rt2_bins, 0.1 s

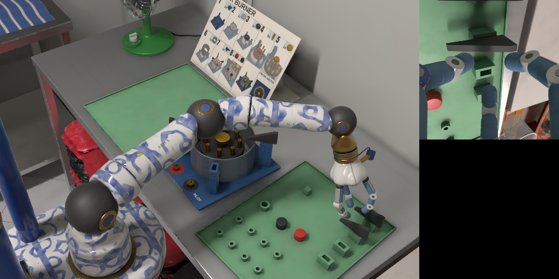R 659 -241 114, 2 -39 -92, -43 -83 34, 36, tips 0 -26 147, 23 13 146, -23 13 147. Base. Camera -149 -734 1175, 42 59 -69, 82 -58 0

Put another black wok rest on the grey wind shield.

0 128 126 126 128 128 127 190 128 128 128 128 128 128 128 128 128 128 128 128
